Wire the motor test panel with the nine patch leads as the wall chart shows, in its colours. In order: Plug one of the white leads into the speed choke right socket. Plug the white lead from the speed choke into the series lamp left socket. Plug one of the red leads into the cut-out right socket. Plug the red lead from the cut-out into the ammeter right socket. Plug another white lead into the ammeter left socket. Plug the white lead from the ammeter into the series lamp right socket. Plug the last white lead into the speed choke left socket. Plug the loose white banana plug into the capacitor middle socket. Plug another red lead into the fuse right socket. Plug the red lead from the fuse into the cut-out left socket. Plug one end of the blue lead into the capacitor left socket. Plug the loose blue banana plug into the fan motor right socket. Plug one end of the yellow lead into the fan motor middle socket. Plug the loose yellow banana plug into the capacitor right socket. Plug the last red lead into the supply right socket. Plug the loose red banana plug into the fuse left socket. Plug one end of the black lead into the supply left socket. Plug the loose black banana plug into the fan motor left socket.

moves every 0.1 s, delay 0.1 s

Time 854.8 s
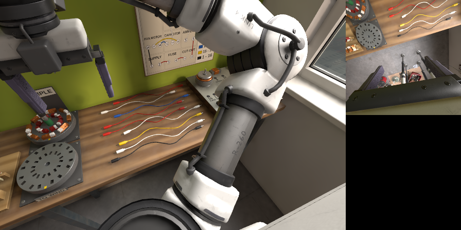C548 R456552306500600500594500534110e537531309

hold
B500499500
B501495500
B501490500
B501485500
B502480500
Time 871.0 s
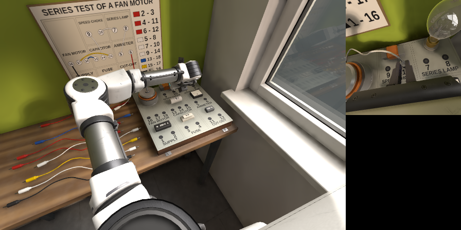C548 R504627412474577558591500541011e448566323

hold
hold
R500507500
R500512500
R499515500e501504501
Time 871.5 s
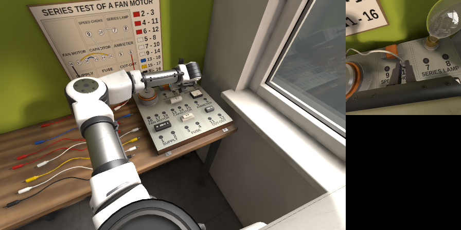C548 R504628412474577558591499541011e448567323

R499517500499500499500
R499516500
R500514500
R500506500
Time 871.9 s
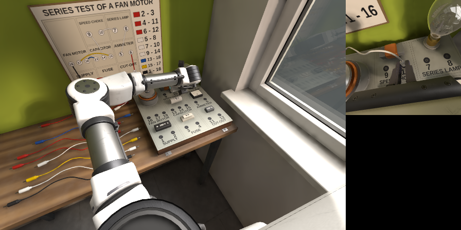C548 R504630412474576560591499541011e448568323

R500499500
R499498500
hold
hold
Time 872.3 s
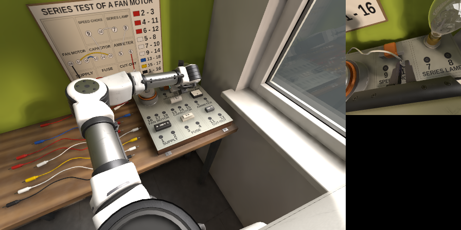C548 R504630411474577558591499541011e448567323

R500497500500500500513
hold
hold
hold
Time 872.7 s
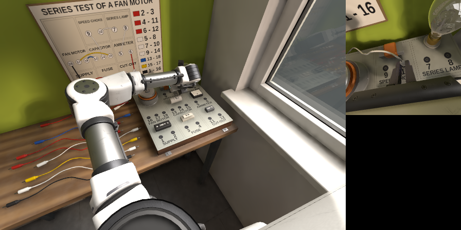C548 R504630411475578558591499541012e448567323

hold
R503494495
R505484488
R504470483e495479493
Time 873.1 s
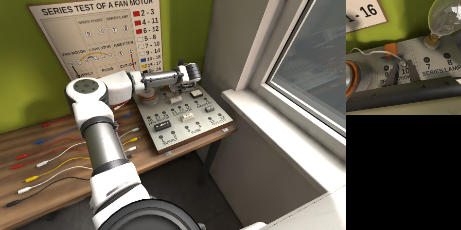C548 R504628411475577558591499541024e448566322

R499462482499501500500e491475489
R485463482492511498500e475479477
R470472482484522495500
R458481484480527495500
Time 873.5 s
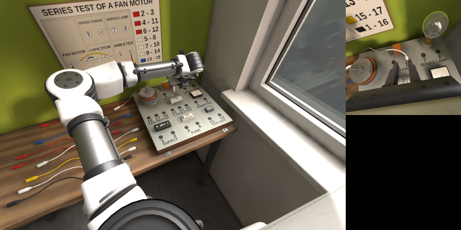C548 R503614403479580556594500535024e442558317

R454488487479529496500
R453495489479530498500
R452498489479530500500e490506491
R452500488480529503500e499501500
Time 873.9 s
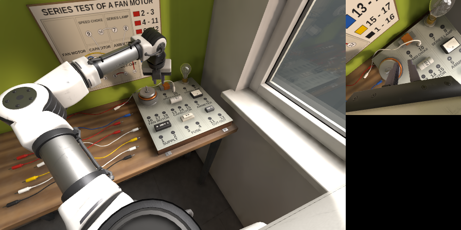C548 R484608398503594533600499494024e428560305

R452500487480529506500e505500506
R453502486481530509500e509497510
R453503486482530511500e510495509
R453507487483529513500e510495509
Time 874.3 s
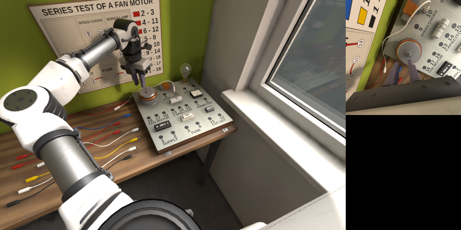C548 R463608392503600503588499452024e429560306

R454512489484529514500e509497508
R462519496487525514500
R471524502491520512500
R483524505495512507500
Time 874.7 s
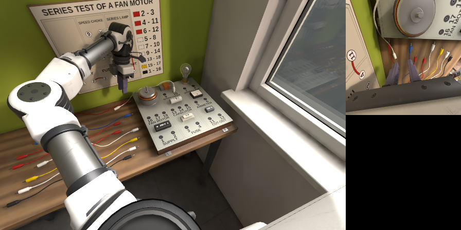C548 R444613388482597484562498421024e433559310

R491520505498505503500
R497511504
R500504502
hold
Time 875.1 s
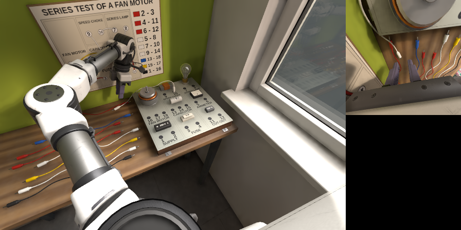C548 R440622390474595481553498415024e435563312

hold
R493507499499506504503
R485515499496513509500
R480525498494519514500e501501501
